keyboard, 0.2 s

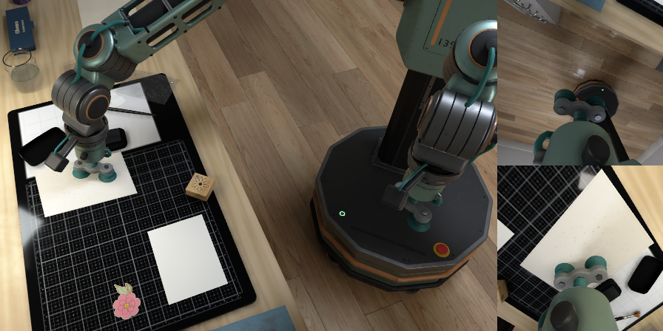R -283 721 513, -12 99 -9, -99 -12 10, 0. L 237 597 365, -1 100 1, -47 -1 88, 40. Camera 784, 0 80 60, 100 0 0

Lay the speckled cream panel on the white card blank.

R> d6 r15 s4 k4 q4 j6
